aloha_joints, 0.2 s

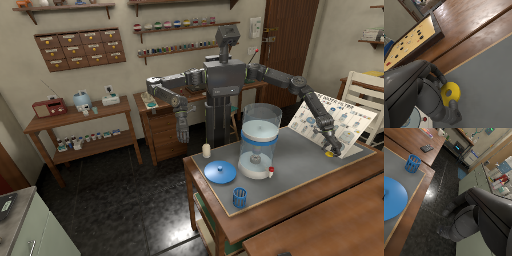R joints 97 71 -100 106 -114 56 -137, 553 -336 995, 1 0 -100, 100 0 1, 18, tips 13 24 104, 18 55 106, 4 54 105, -11 55 102, -23 57 92. L joints 73 54 -104 53 82 -26 35, 623 488 804, 4 -10 -99, -93 -38 0, 21, tips 14 -15 91, 14 -62 91, 5 -37 56, -8 -33 51, -18 -33 46. Torso joints 722. Base. Camera 1400 -374 1570, -85 7 -52, 13 99 -7
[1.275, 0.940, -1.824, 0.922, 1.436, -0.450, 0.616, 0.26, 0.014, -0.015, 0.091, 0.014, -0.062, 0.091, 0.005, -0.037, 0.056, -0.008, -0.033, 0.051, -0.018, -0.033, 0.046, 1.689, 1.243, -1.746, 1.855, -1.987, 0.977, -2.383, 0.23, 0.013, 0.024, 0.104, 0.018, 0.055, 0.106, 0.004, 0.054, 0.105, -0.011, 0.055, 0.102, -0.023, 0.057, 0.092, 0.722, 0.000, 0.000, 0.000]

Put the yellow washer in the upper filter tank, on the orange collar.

[1.403, 1.015, -1.795, 1.105, 1.416, -0.577, 0.550, 0.08, 0.014, -0.023, 0.089, 0.015, -0.055, 0.089, 0.005, -0.037, 0.055, -0.008, -0.034, 0.050, -0.018, -0.033, 0.045, 1.689, 1.243, -1.746, 1.855, -1.987, 0.977, -2.384, 0.23, 0.013, 0.023, 0.104, 0.018, 0.055, 0.106, 0.003, 0.055, 0.105, -0.011, 0.055, 0.102, -0.023, 0.057, 0.092, 0.722, 0.000, 0.000, 0.000]
